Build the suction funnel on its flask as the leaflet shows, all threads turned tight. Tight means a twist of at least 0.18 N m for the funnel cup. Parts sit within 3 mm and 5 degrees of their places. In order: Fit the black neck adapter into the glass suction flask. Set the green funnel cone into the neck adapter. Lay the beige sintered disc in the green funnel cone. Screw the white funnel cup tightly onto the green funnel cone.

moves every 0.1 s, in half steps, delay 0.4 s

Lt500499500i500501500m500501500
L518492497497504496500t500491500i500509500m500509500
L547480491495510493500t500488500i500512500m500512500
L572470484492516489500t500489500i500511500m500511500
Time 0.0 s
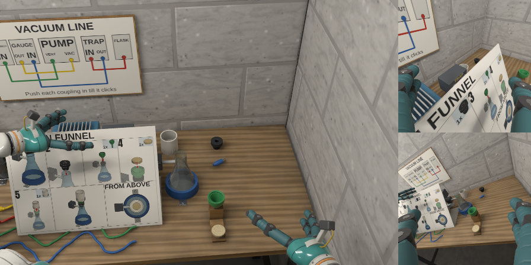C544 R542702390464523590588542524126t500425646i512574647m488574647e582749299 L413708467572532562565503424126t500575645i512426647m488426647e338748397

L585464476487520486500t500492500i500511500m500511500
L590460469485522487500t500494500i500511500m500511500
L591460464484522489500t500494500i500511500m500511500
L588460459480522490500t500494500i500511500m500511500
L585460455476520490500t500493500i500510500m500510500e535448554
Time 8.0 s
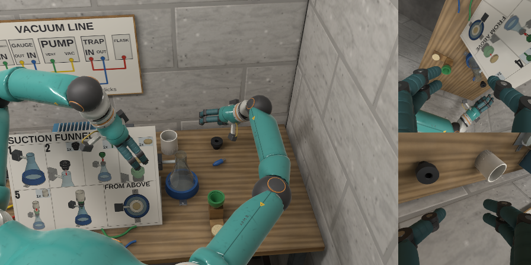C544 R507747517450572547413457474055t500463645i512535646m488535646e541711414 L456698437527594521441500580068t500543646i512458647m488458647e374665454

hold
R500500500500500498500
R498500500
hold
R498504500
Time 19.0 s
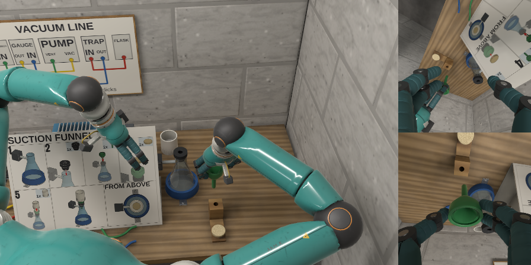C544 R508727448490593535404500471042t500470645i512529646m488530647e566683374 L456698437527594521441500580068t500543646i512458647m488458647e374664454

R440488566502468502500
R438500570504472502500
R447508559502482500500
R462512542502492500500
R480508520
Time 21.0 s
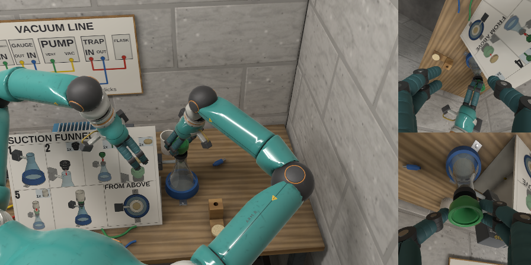C544 R484730474474593526427499432042t500470645i512529646m488530647e549688404 L456698438527594521441500580068t500543646i512458647m488458647e374665454

R500502500500502500500t500504499i500496499m500496499
R500502500500504500500t500499500i500501500m500501500
Rt500498500i500502500m500502500
R500502500498502500500t500497500i500503500m500503500
R502498498498502500500t500496500i500504500m500504500
R509476491500500500500t500493500i500507500m500506500
R518454478498498498500
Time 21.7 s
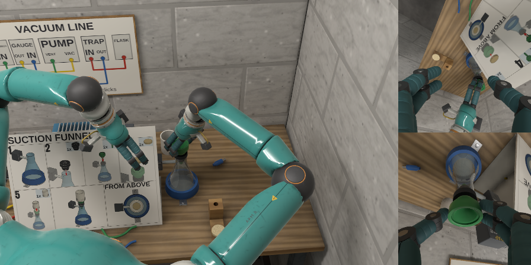C544 R484730474474593527426499433043t500469645i512529646m488531647e549688403 L456698437527594521441500580068t500543646i512458647m488458647e374665454

R530460453492506497500m500503500
R540484432483518496500t500499500
R543506426481526494500
R543520426481528494500
R541530428479528492500
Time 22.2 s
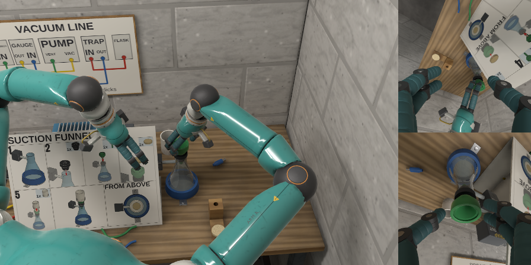C544 R486726472475593526425499434057t500462645i512536646m488537647e550685402 L456698438527594521441500580068t500543646i512458647m488458647e374665454

R539538428479528492500
R539546430483528492500
R539556430483528490500
R536564434485526489500
R531572443487522491500e517512470
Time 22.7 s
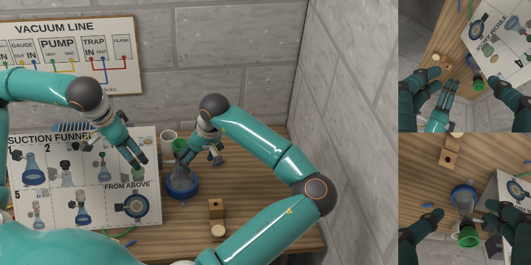C544 R498727452486598515412494453059t500461645i512538646m488538647e558683390 L456698437527594521441500580068t500543646i512458647m488458647e374665454

R524582454489518493500e514518479
R519584466491514495500e511524489
R512572481494508497500
R505554491498504498500
R502530496
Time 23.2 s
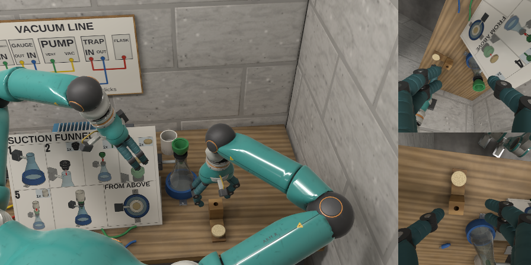C544 R508743434497600504403498476059t500461645i512538646m488538647e564685380 L456698437527594521441500580068t500543646i512458647m488458647e374665454

hold
hold
hold
R500522502t500501500i500499500m500499500
R502542504t500506500i500496500m500496500
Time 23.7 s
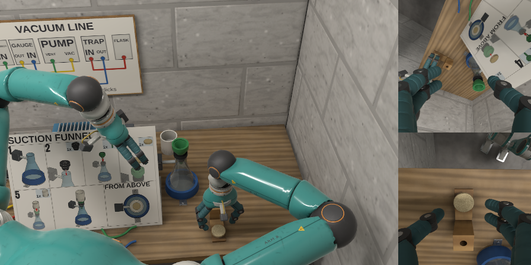C544 R511760428500600499401500484059t500461645i512538646m488538647e566691378 L456698438527594521441500580068t500543646i512458647m488458647e374665454

R502550502500502500500t500503500i500497500m500497500
R502542500t500504500i500496500m500496500
R500524500t500511498i500491499m500491499
Rt500503500i500498500m500498500
Rt500498500i500501500m500501500
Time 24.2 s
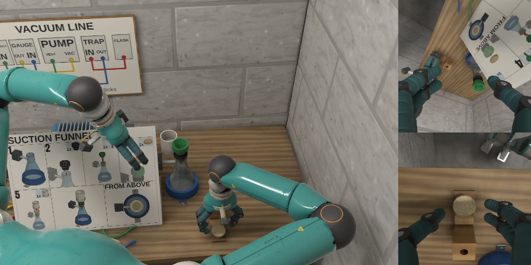C544 R511764429500600499401500484057t500463645i512537646m488537647e567693379 L456698437527594521441500580068t500543646i512458647m488458647e374665454

R500500500
Rt500504500i500496500m500496500
Rt500504500i500496500
Ri500496500
Rt500504500i500496500m500495500
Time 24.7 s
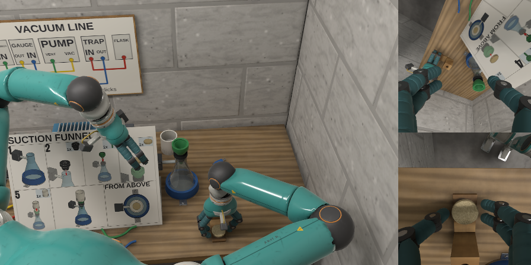C544 R512770429500600500401500485047t500468645i512532646m488532646e567696380 L456698437527594521441500580068t500543646i512458647m488458647e374665454

Ri500496500m500495500
Rt500504500i500496500m500495500
Rt500499500i500496500m500501500
Ri500496500m500501500
Rt500501500i500501500m500499500
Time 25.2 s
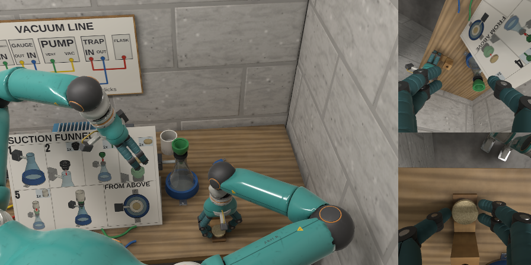C544 R512770429500600500401500485037t500472645i512527646m488526646e567696380 L456698437527594521441500580068t500543646i512458647m488458647e374665454

Rt500507499i500498500m500495499
Rt500509498i500497499m500493498
Rt500506499i500496499m500494499
R500496500t500507498i500495498m500493498
R500470500t500508498i500494498m500492498
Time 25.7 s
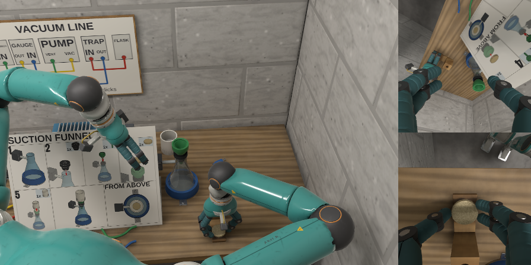C544 R512770429500600500401500485036t500472645i512524646m488526647e567696380 L456698438527594521441500580068t500543646i512458647m488458647e374665454

R498442502
R496424504500498500500t500509498i500494499
R497416506500496500500m500492498e493462495
R493414509500492500500t500510497e490462501
R489414515500490500500i500493498e487464509
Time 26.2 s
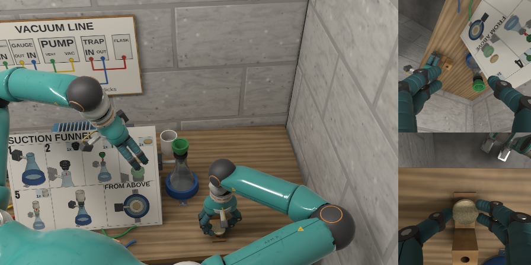C544 R512766429500600500401500484033t500474645i512524646m488524646e567695380 L456698438527594521441500580068t500543646i512458647m488458647e374665454

R486418521500486500500m500491498
R483418528500484500500t500510497
R479426534500480500500
R474430541500476500500t500511497i500492498
R469438549500472498500
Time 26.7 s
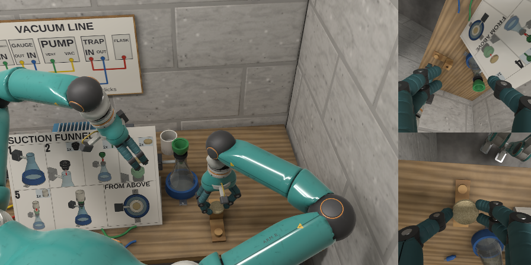C544 R510743432500600500402500478032t500475645i512524646m488525646e565685379 L456698438527594521441500580068t500543646i512458647m488458647e374665454

R465446558502470498500m500490498
R462458564502470500500t500512496
R458468568500470500500i500491498m500489497
R457478570500470500500
R455488573502474500500
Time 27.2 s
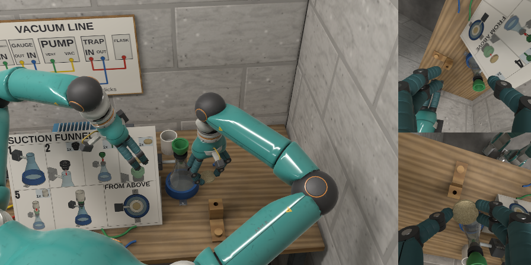C544 R503724443500600500410500457032t500475645i512523646m488524646e557679390 L456698437527594521441500580068t500543646i512458647m488458647e374665454

R455498575502478500500
R457506572502482498500
R464510562502488500500
R472510547502494500500
R484506526
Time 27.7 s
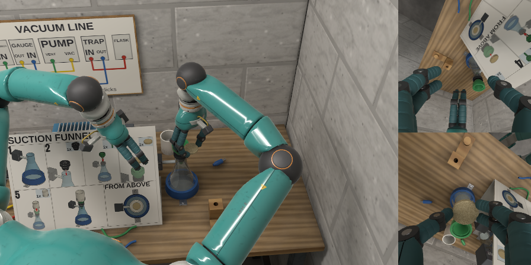C544 R492717460500600500423500436032t500475645i512523646m488524647e542677406 L456698438527594521441500580068t500543646i512458647m488458647e374665454

R495502509
hold
hold
R502516502
R504530502
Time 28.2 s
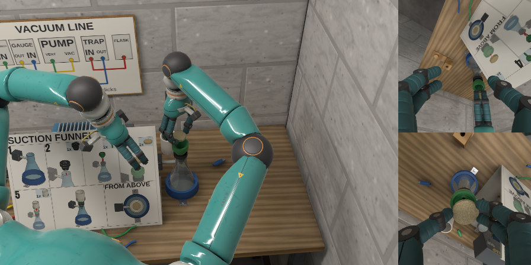C544 R483719474501600500430500429032t500475645i512523646m488524647e528679416 L456698438527594521441500580068t500543646i512458647m488458647e374665454

R504530502
R502520502
R500512500
hold
hold
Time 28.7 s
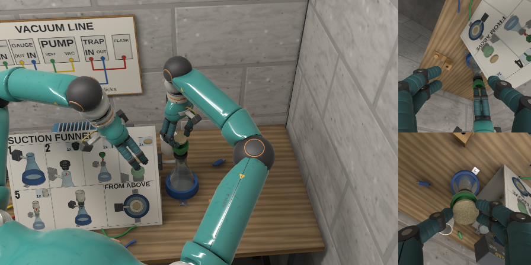C544 R484723474500600500430500429032t500475645i512523646m488524647e529680417 L456698438527594521441500580068t500543646i512458647m488458647e374665454

hold
R500500502
hold
hold
R498500500
hold
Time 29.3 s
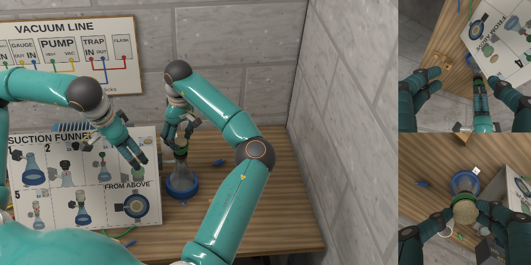C544 R484725475500600500430500429032t500475645i512523646m488524647e529682417 L456698438527594521441500580068t500543646i512458647m488458647e374665454

Rt500509497i500493498m500492498
R500500500500498500500t500503499i500498499m500497499
Rt500499500i500501500m500501500
R500500500500498500500t500498500i500502500m500502500
R500500500500496500500t500497500i500503500m500503500
R500500500500496500500t500496500i500504500m500504500
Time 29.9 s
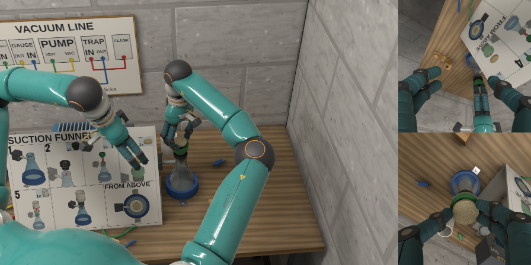C544 R484725475500600500430500429032t500475645i512523646m488524647e529682417 L456698438527594521441500580068t500543646i512458647m488458647e374665454

R502496500t500489500i500512500m500513500
R504476504500502500500t500486500i500515500m500515500
R511454511500500500500
R530458535500474500500m500506500
R550478558502446500500
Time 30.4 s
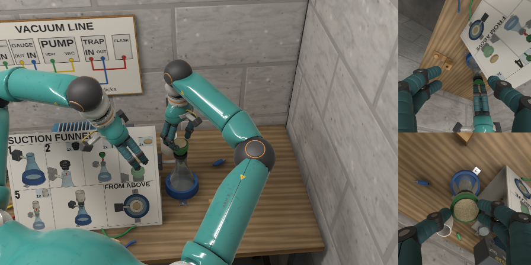C544 R484725475500600500432500427039t500471645i512527646m488528647e529682417 L456698438527594521441500580068t500543646i512458647m488458647e374665454

R556510563502428498500
R552534557502420498500
R543558548502418498500
R534574539502422498500
R525588526502432498500
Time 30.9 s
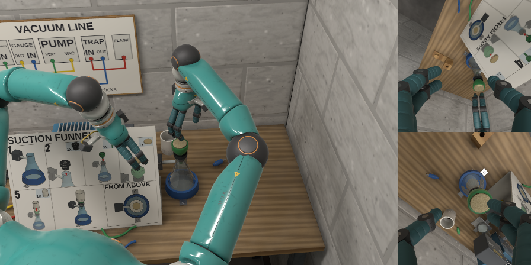C544 R490717482500600500447500415067t500457645i512541646m488542647e524679418 L456698437527594521441500580068t500543646i512458647m488458647e374665454

R513590515502444498500
R507574505502462498500
R500552502500476500500
R498528500500488500500
hold
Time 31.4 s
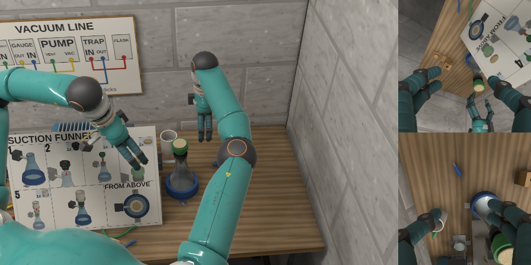C544 R500734494500600500515500401068t500457645i512541646m488542647e520689423 L456698438527594521441500580068t500543646i512458647m488458647e374665454

hold
hold
B500499501
B501496507
B502490519
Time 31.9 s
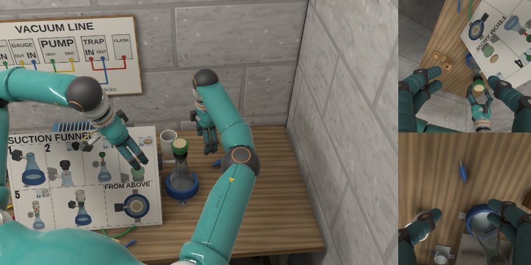C544 R501746495500600500535500406068t500457645i512541646m488542647e523696423 L456698437527594521441500580068t500543646i512458647m488458647e374665454

R502500500 B504482534
B506476546
B508471554
B508469559
B508468560
B508469558
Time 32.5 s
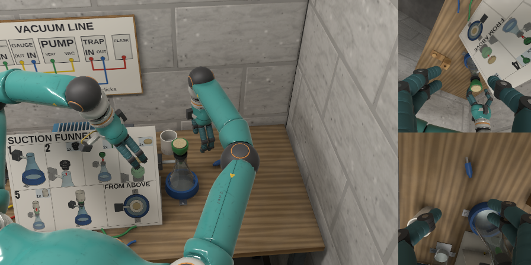C544 R497746498500600500540500408068t500457645i512541646m488542647e523696428 L455698438526594522436500577068t500543646i512458647m488458647e373665451

B507472553
B506477544
B505483532
B503491519
hold
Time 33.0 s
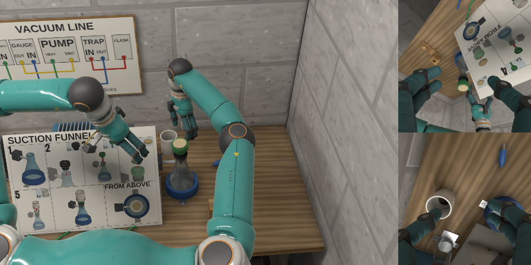C544 R481746508500600500559500419068t500457645i512541646m488542647e521696446 L453698441521594527421500561068t500543646i512458647m488458647e370665435

hold
hold
hold
hold
R499518512500492500500
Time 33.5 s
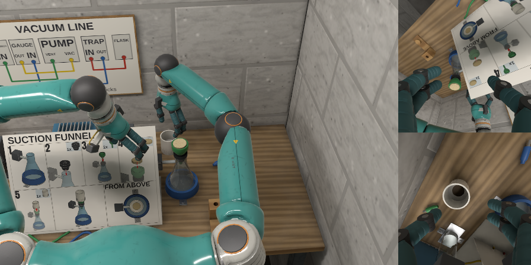C544 R473746513500600500567500426068t500457645i512541646m488542647e519696454 L452698443518594529415500553068t500543646i512458647m488458647e370665428

R494536521500484500500
R493554523500484500500
R497564518500488500500
R499560510
R501546504
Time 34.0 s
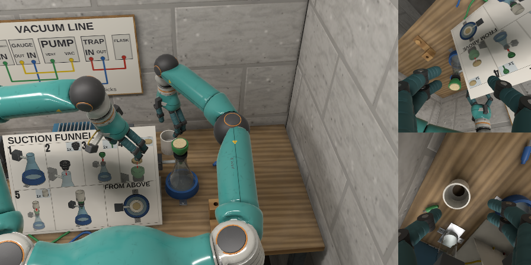C544 R472747513500600500569500427068t500457645i512541646m488542647e518696454 L452698443518594529415500553068t500543646i512458647m488458647e369665428

R500524500502498501500
R500508500
hold
hold
R496500499
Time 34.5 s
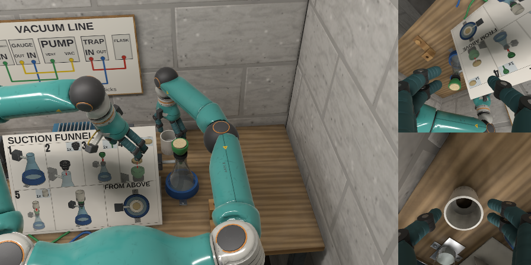C544 R471762517500600499575500434068t500457645i512541646m488542647e512704455 L452698443518594529415500553068t500543646i512458647m488458647e370665428

R494498500499500498500
hold
hold
hold
hold
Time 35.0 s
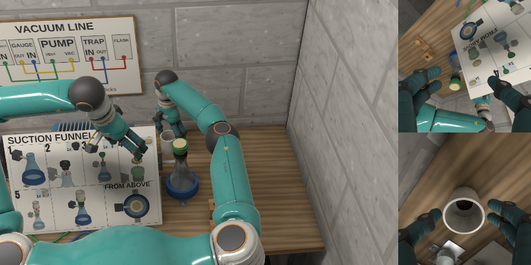C544 R471763517500600500575500434068t500457645i512541646m488542647e513705455 L452698443518594529415500553068t500543646i512458647m488458647e369665428

Rt500505500i500495500m500495499
hold
Rt500505500i500495500m500495500
Rt500505500i500495500m500495500
Rt500505500i500495500m500495500
Rt500505500i500495500m500495500
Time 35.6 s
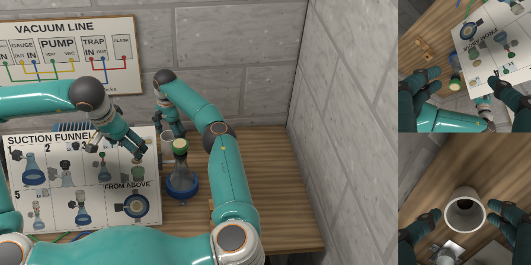C544 R471762517501600500575499434066t500458645i512541646m488541647e511705454 L452698443518594529415500553068t500543646i512458647m488458647e369665428

Rt500499500i500500501m500499500
Rt500508498i500494499m500494499
Rt500518496i500487497m500487498
Rt500525493i500481495m500482496
R500482500m500482496
R501452498500498500500t500525493i500481496m500481496
R501422498502492501500t500524493
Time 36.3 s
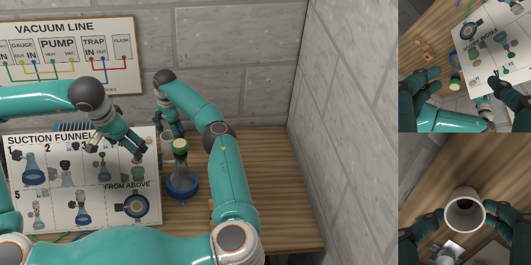C544 R471762517501600500575499434052t500464645i512534647m488534646e511705454 L452698443518594529415500553068t500543646i512458647m488458647e369665428

R500402494500482500500
R503394490500468500500
R504392485500450500500
R506398479500432500500
R507408475500418500500
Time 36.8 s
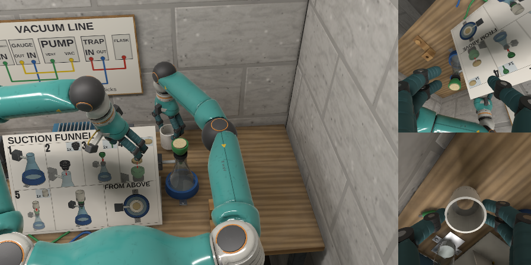C544 R471753517500600500577500436049t500467645i512533646m488533646e511700454 L452698443518594529415500553068t500543646i512458647m488458647e369665428

R508422473500410500500
R508434471500408500500
R508446471501408498500
R508454471501408498500
R507462469502408501500e534472491
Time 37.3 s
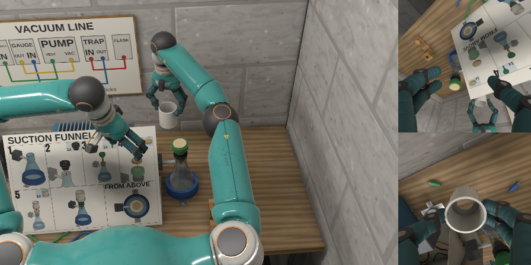C544 R472725512500600500599500483049t500467645i512533646m488533646e512685452 L452698443518594529415500553068t500543646i512458647m488458647e369665428

R509468467502408501500e539468488
R509472467500408500500e533472487
R509474467500408500500e531472486
R510482465501406498500e534480489
R509482461501406498500e536476483 Le501498498
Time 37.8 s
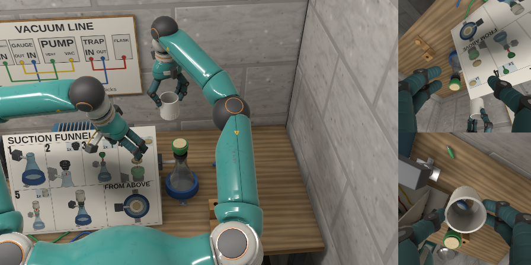C544 R474712505500600500582500557049t500467645i512533646m488533646e519677449 L452698443518594529415500553068t500543646i512458647m488458647e369665428

R512490460500408500500e540482484
R512490458500408500500
R514492450500408500500
R517504442501410498500
R517504442500424500500
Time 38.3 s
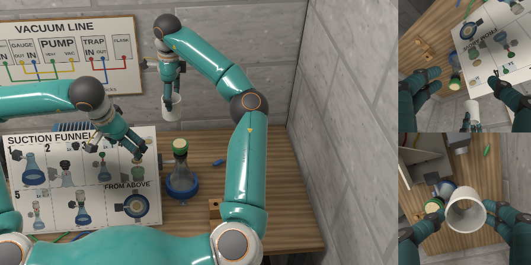C544 R477705495500600501500499600049t500467645i512533646m488533646e528670445 L452698443518594529415500553068t500543646i512458647m488458647e369664428

R516508444500448500500
R512510460500472500500
R506504481
R501502496498498499500
hold
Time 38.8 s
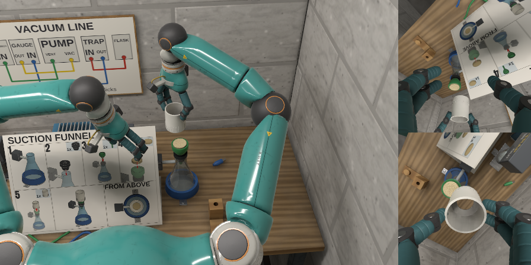C544 R481704482500600501431499572049t500467645i512533646m488533646e541671443 L452698443518594529415500553068t500543646i512458647m488458647e369664428

hold
hold
R504518495e511504497
R507538491e520508495
R508542494
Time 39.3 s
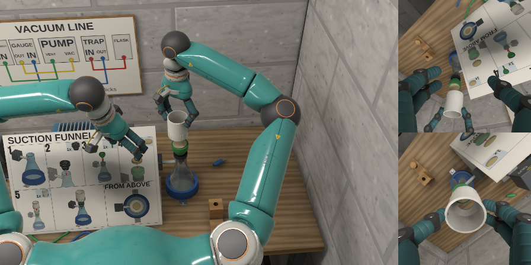C544 R483705476500600501418500558049t500467645i512533646m488533646e546672442 L452698443518594529415500553068t500543646i512458647m488458647e369664428

R503536497
R500528500
R500520500
R500512500
hold
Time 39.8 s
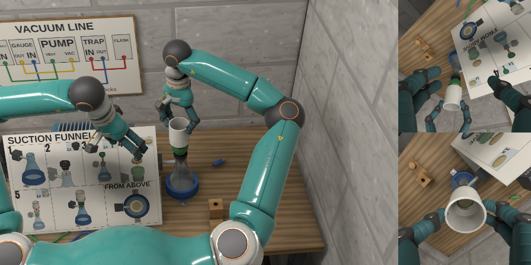C544 R484712474500600500418500558049t500467645i512533646m488533646e549673441 L452698443518594529415500553068t500543646i512458647m488458647e369664428

hold
hold
R500512500498546499500
R500512500498592499500
R500512500498608501500e500484492
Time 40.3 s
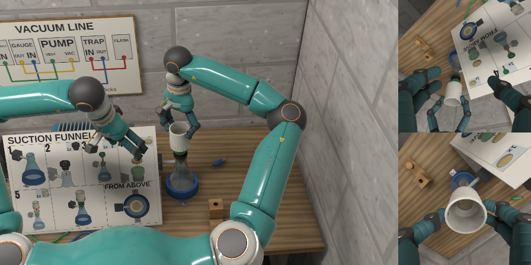C544 R484715474500600501418499558049t500467645i512533646m488533646e550675441 L452698443518594529415500553068t500543646i512458647m488458647e369664428

R500512500498608501500
R500512500498610501500
R502512501498610501500
R502512501498610501500e501482490
R500512500498610501500
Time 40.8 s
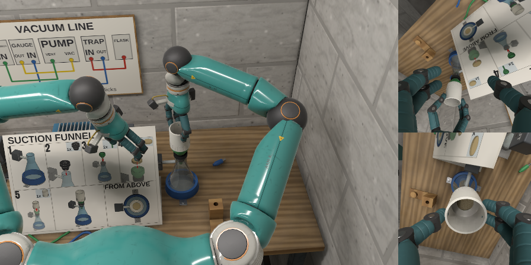C544 R484715474500600501459499591049t500467645i512533646m488533646e549673440 L452698443518594529415500553068t500543646i512458647m488458647e369664428

R500512500498610501500
R502512501496610501500
R502512501496610501500e496484493
R500512500496610501500e496482491
R500512500498610501500e496484491
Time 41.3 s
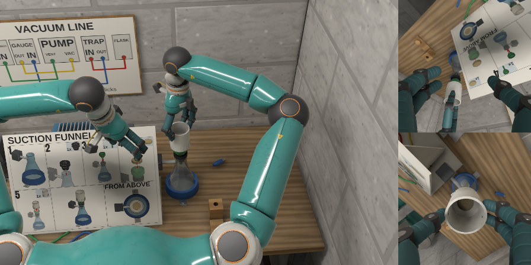C544 R483715474500600501555499583049t500467645i512533646m488533646e549668438 L451698443518594529415500553068t500543646i512458647m488458647e369664428

R500512500498610501500e496484491
R500512500497610503500
R499512502497610503500
R499512502497610503500
R499512502498610501500e493482490
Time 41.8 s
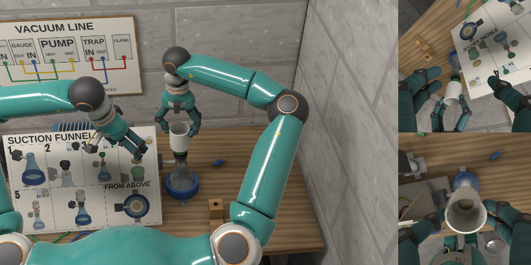C544 R484715474500600501599500486049t500467645i512533646m488533646e548663436 L452698443518594529415500553068t500543646i512458647m488458647e369664428

R499512502498612501500e493480488
R500512500498612501500e493482490
R500512500499610502500e493482488
R499512502499610502500e493482488
R500512500498610501500e491482489
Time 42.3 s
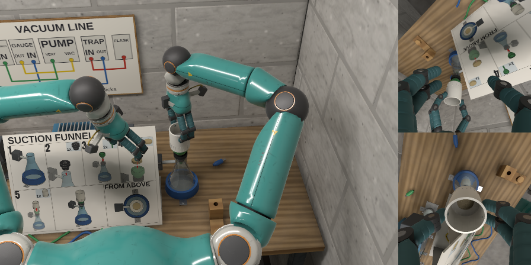C544 R484715474500600501540500409049t500467645i512533646m488533646e546659433 L452698443518594529415500553068t500543646i512458647m488458647e369664428

R500512500498610501500e489478487
R500512500498610501500e491484489
R500512500498610501500e495494496
R500512500498610501500
R500510500498604501500
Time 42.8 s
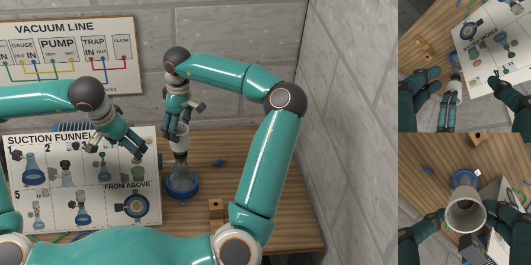C544 R484716474500600501443501418049t500467645i512533646m488533646e544653429 L452698442518594529415500553068t500543646i512458647m488458647e369664428

R498504501498578501500
R498500501498548501500
R499500502500522500500
hold
R500500500t500523494i500480495m500480495
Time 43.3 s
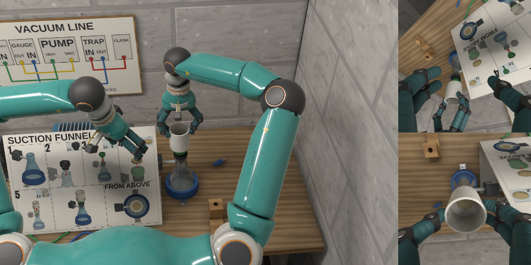C544 R484716474500600501400500501049t500467645i512533646m488533646e542649427 L452698442518594529415500553068t500543646i512458647m488458647e369664428

hold
Rt500517496i500485497m500485497
Rt500506499i500495499m500495499
R500500500499498502500t500499500i500501500m500501500
Rt500498500i500502500m500502500
R500502500500496500500t500498500i500503500m500503500
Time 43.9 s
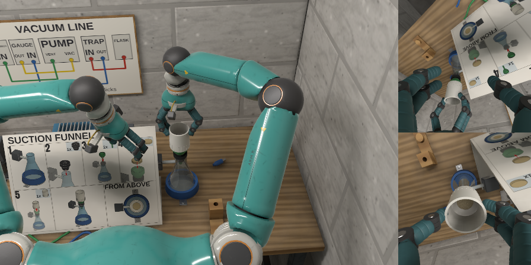C544 R484715474501600501401501515049t500467645i512533646m488533646e541648426 L452698443518594529415500553068t500543646i512458647m488458647e369664428

Rt500497500i500504500m500504500
R500502500500490500500t500495500i500505500m500505500
R499500502500452500500
R499500502502414499500m500502500
R502502501502396499500
R500502500501392498500
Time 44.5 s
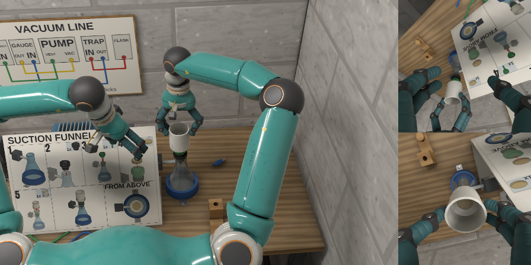C544 R484715474500600501401500513056t500463645i512536646m488537646e541648426 L452698443518594529415500553068t500543646i512458647m488458647e369664428

R500500500501392498500e507518512
R499500502502392499500
R500500500502392499500
R500500500502392499500
R500502500502392499500e504518514
